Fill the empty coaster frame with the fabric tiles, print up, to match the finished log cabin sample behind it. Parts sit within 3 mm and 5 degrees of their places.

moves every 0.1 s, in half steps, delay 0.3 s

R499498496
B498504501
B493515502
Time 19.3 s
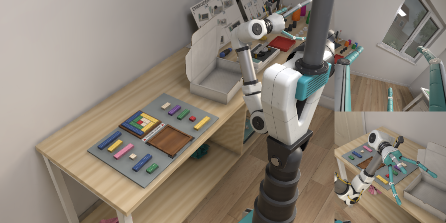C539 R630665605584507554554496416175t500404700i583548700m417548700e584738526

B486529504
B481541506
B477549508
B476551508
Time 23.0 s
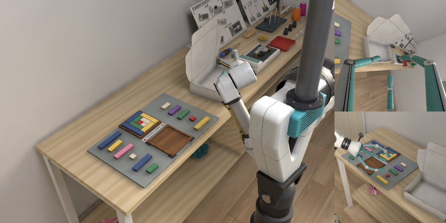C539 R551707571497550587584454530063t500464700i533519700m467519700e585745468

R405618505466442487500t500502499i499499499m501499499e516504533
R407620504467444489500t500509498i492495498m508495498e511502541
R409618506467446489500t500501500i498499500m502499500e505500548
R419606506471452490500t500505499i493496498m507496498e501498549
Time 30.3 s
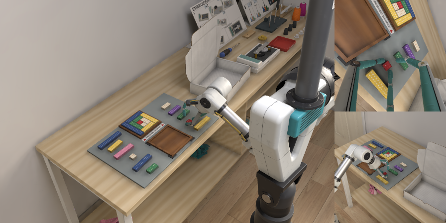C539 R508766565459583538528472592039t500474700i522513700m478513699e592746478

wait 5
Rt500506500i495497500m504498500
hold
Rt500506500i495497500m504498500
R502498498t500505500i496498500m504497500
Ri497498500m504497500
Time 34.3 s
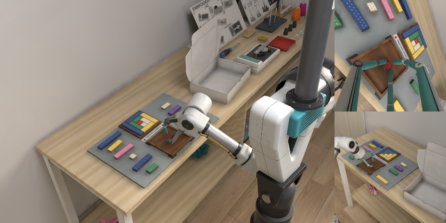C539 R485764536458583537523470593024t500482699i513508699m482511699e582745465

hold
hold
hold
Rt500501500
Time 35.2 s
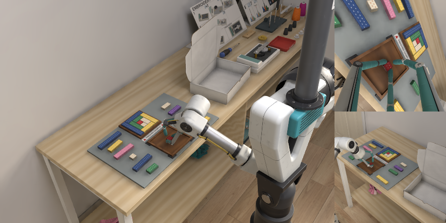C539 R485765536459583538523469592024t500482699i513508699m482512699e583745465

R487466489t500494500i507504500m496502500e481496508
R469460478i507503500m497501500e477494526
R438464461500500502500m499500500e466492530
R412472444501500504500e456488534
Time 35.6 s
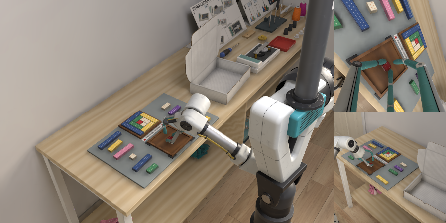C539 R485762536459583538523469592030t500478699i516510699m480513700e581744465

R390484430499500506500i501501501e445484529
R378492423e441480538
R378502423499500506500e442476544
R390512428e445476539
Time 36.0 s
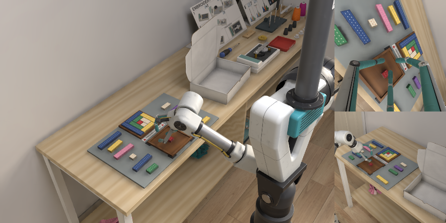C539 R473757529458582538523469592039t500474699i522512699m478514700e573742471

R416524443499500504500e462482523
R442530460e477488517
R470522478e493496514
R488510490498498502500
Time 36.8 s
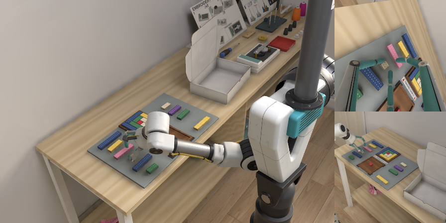C539 R446762513455581538525470592039t500474699i523513700m478513700e562737478

R500514498
R500520498
R502518498
R502514500
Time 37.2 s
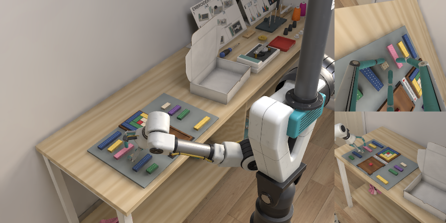C539 R446762513455581537524471592039t500474699i523513700m478513700e562737478

R502508500
hold
R500500498
hold
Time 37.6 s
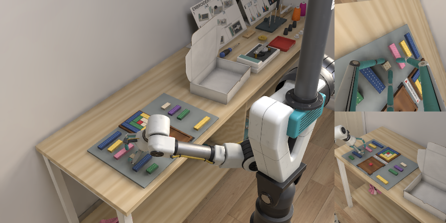C539 R446765513455581537524471592039t500474699i523513700m478513700e563738478

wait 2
Rt500505500i495497500m504497500
hold
Rt500505500i495497500m504497500
Rt500505500i495497500m504497500
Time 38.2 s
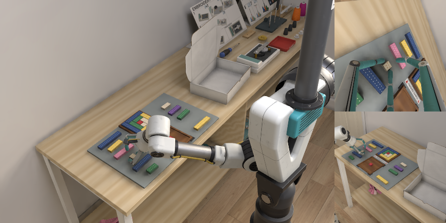C539 R446766513455581537524471592039t500474699i522513700m478513700e564738478

Rt500501499i498499499m502499499
Rt500501499i498499499m503498499
R500496498
R500490498t500503500i498499500
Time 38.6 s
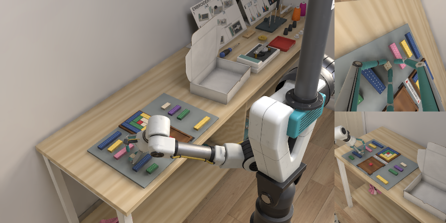C539 R446766513455581537524471592026t500481700i515509700m482511700e564738478

R506478501
R517462504
R540454516m502497500
R567456526m502497499e539516518
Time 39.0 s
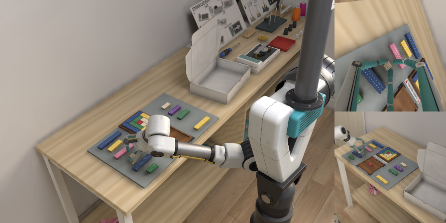C539 R446765513455581537524471592024t500481699i513508699m483511699e563738478

R592464537e561522523
R606474544e577526524
R613486547e586526520
R615496548e592524518
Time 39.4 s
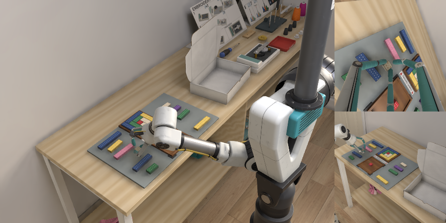C539 R457757517454581537524471593024t500481699i513508699m483511699e569740480

R613504547e596520517
R606508544e596516516
R590514537
R565520526
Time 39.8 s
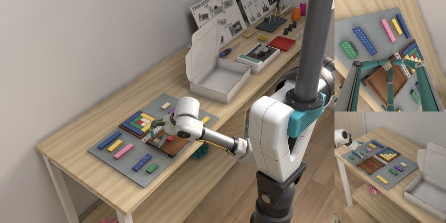C539 R477756526454581537524471593024t500481699i513508699m483511699e586745484

R540524514
R517526504
R504522499
R500516498
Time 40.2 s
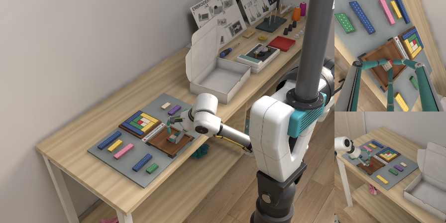C539 R490760532455581537524471593024t500481699i513508699m483511699e599746485

R500510498
hold
hold
hold
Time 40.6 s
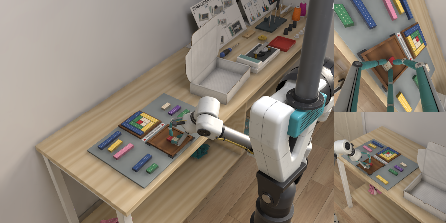C539 R491763532455581537524471593024t500481699i513508699m483511699e601746484

R498502498
R496504499498500502500
R496506499
R496504501
hold
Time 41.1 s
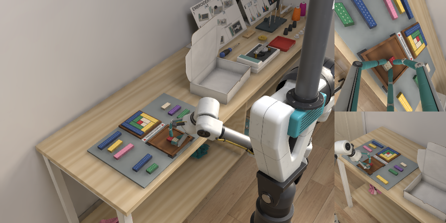C539 R491764532455581537525471593024t500481699i513508699m483511699e601746484

R498500500
hold
hold
hold
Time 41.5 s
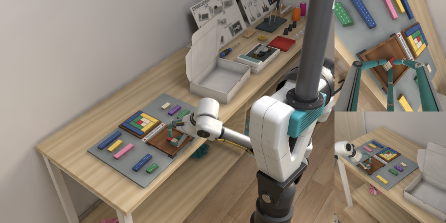C539 R490765532454581537525472593024t500481699i513508699m483511699e601746484

Rt500501500m501498500
R499496496t500500499m500500501
R499494496t500499500i501501500m499501500
R499490496t500498500i502501500m499501499
R500484498t500497500i503502500m498501499
R500476500t500497500i503502500m497501500
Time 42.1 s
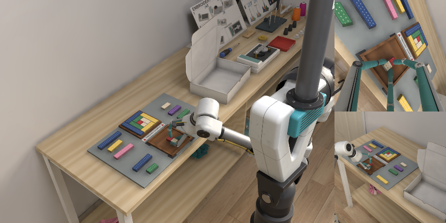C539 R490765532454581537525472593025t500480699i513508699m482511700e601746484

R497470513t500492500i510505500m493504500
R494466530t500488500i514507500m489506500e478494531
R489466562t500484500i516509500m485508500e472490549
R484470592t500490500m491505500e467486565
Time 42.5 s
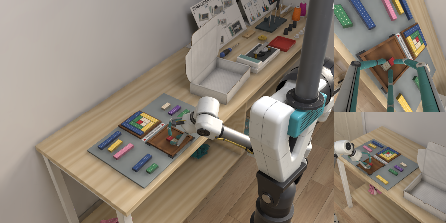C539 R490762533454581537525472593032t500477699i517510699m480513699e599746484

R481476615502502500500t500495500e467480573
R479482626m499500500e468476577
R478488632e470472576
R477492634502502502500e472470576
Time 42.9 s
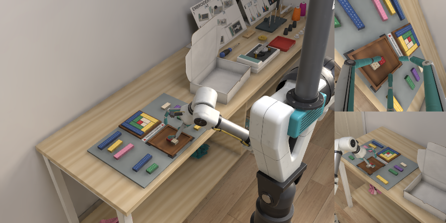C539 R488757545454581537525472593066t500460699i533519699m466520699e594744494

R477498634e473468574
R476504632502502502500e473466570
R479510628e474464565
R481514617502502502500e476466557
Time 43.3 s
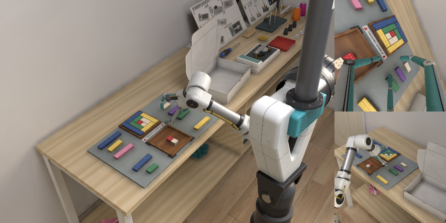C539 R484756569455581538526471592067t500460699i534520699m465520699e588739508

R485518587e482474541
R491520559
R496516530
hold
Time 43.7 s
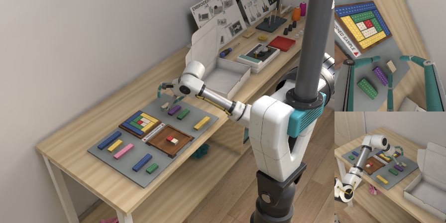C539 R481758589455580539527471592067t500460699i534520699m465520699e585734516

hold
R499498496
hold
hold
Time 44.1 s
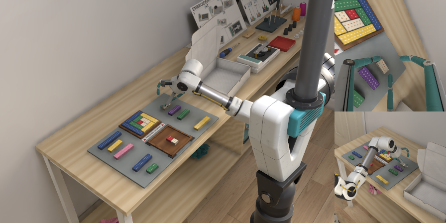C539 R479761598455580539527470592067t500460699i534520699m465520699e583732520

hold
R499504496
R499512496502502498500
R499518496
R500516498
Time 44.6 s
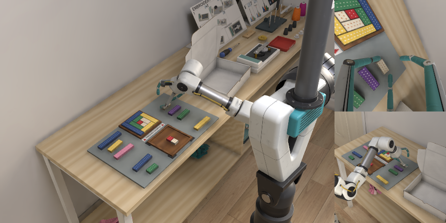C539 R479761597455580540527470591067t500460699i534520699m465520699e583732519

R500512498
R502506498
R502502498
hold
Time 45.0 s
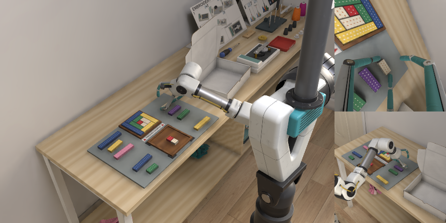C539 R479764597456580540528469591067t500460699i534520699m465520699e583732519

hold
R500498498
hold
Rt500503500i498499500m502499500
Rt500505500i496498500m504498500
hold
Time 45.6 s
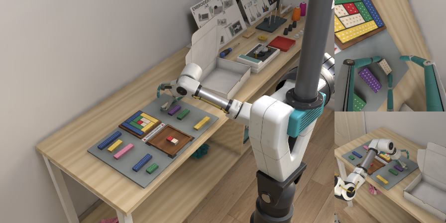C539 R479765597456580540528469591067t500460699i534520699m465520699e583733518

Rt500505500i496498500m504497500
Rt500505500i496498500m504497500
Ri496498500m504497500
Rt500501500i499499500m503498500
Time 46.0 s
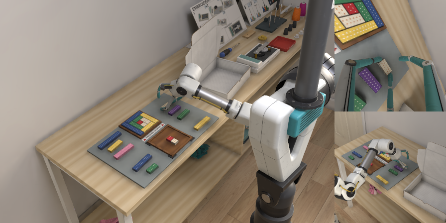C539 R479765597456580540528469591058t500465699i530518699m469518699e583733518

Rm502498499
R500496498
R500492498
R501484496
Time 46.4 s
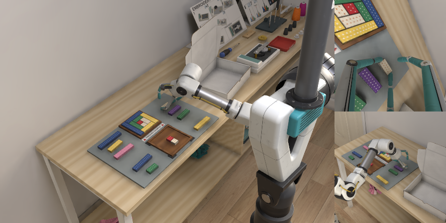C539 R479765597456580540528469591054t500466700i527516699m470518700e583733518

R503472487500492500500
R506460474500482500500
R512456454500462500500
R516460433500444500500
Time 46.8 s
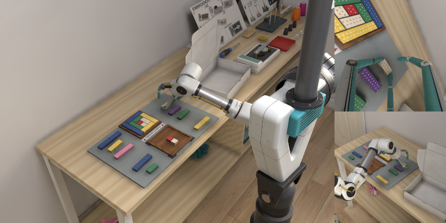C539 R479763597455580540527469591054t500466700i528516699m470518699e583733519

R520468416500430500500e576490536
R522476405500422500500
R523484401498416500500
R523490401498414500500
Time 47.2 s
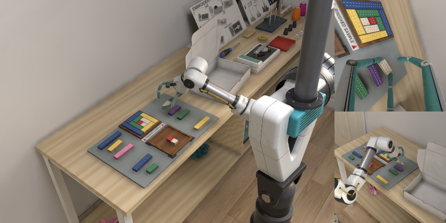C539 R481756586446580526499469595054t500466700i528516699m470518699e593732522

R521494401498414500500
R521498401498416500500
R521500401498416500500
R521504401500416500500t500502499m501497500
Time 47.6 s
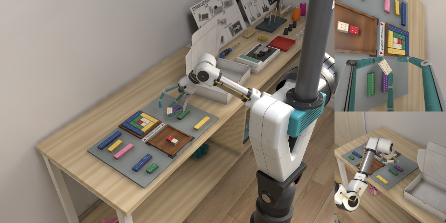C539 R484755569440580500459469586054t500466700i528516699m470518699e602730527

R520508405500420498500
R517512412498426498500
R511516432498444498500
R508520453498460500500
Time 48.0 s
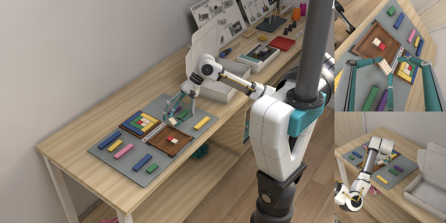C539 R489756548449580468419469550055t500466699i528516699m470518699e606724534

R504522472
R503522487500490500500
R501518496
R500514498
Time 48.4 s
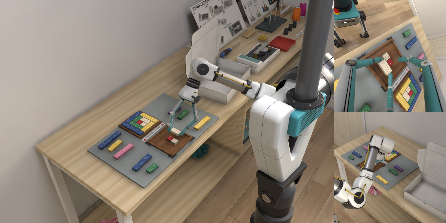C539 R491759538460580455408469526055t500467699i528516699m469518700e603723536

R500506498
hold
hold
hold
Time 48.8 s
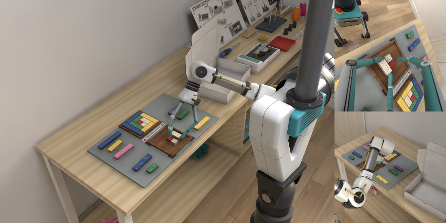C539 R492762537461580454408469524055t500467699i528516699m469518700e603723536

R499502496502500502500
R499506494
R498506492502500502500
R498504492
R499502494t500501500m503498499
R499502496
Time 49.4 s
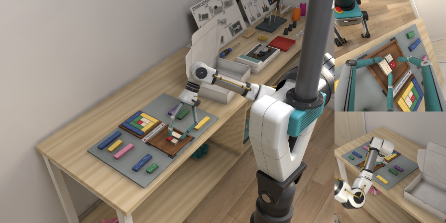C539 R492763537461580454408469524055t500467699i528516699m469518700e603723535

hold
hold
hold
R500496498m501499500
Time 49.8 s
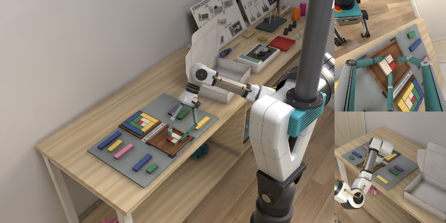C539 R491764536460580455408468524054t500466699i528516699m470518699e603724535

Rt500501500
R500492498t500499500m499500500
R500490498t500498500i501501500m499500500
R500484498t500498500i502501500m498501500
R499478496500502500500t500497500i503502500m498501500
R495470489500508500500t500496500i506503500m496502500
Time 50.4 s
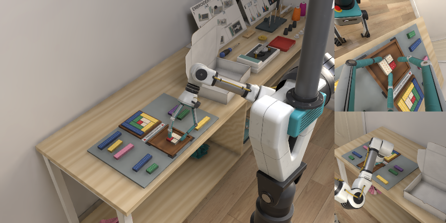C539 R491764536461580455408468524055t500465699i528516699m470518699e603724535

R491468477500520500500i505503500e507514484
R481472459502538500500e513530464
R470476441502556498500t500499500e512544444
R463480426502570498500e506554425
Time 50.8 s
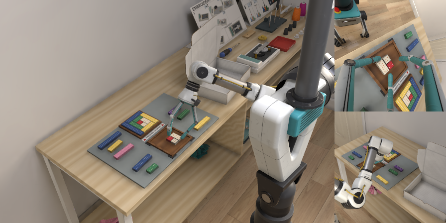C539 R491760536459580456409468527064t500461699i532519699m467520699e603723535

R459484419500578498500e491560406
R457488417500582500500
R457492415500584500500
R455494416500586500500
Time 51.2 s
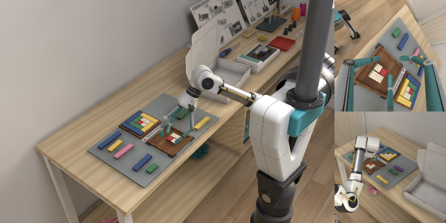C539 R485756527448581473423469556067t500460699i534520699m465520699e604730527

R455496418500586498500
R455500418500586498500
R455504420500584498500
R458510421500580500500
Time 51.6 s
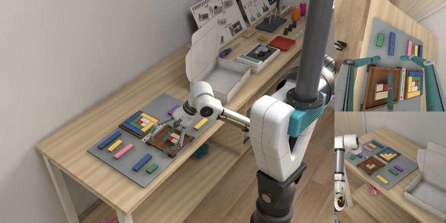C539 R476756514442581501460470587067t500460699i534520699m465520699e598741506

R462514429500574500500e430492387
R469520445502558500500
R480522464502540500500
R489518480
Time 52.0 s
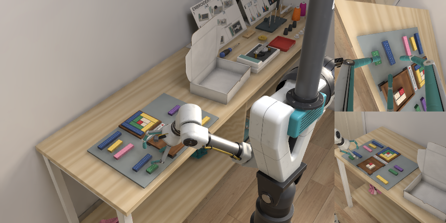C539 R468757501452582530512472595067t500460699i534520699m465520699e580744475

hold
R501500496500502500500
R502498498
hold
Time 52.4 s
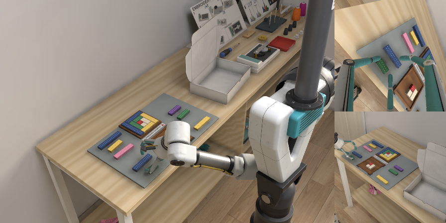C539 R466761497458582539528471592067t500460699i534520699m465520699e576743468

R500500498
R500506498
R500514500
R502518500
R502518500
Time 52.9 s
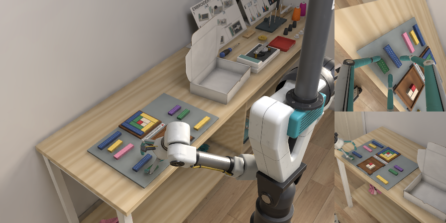C539 R466761497459582539529472591067t500460699i534520699m465520699e576743468

R502514498
R500510498
hold
hold
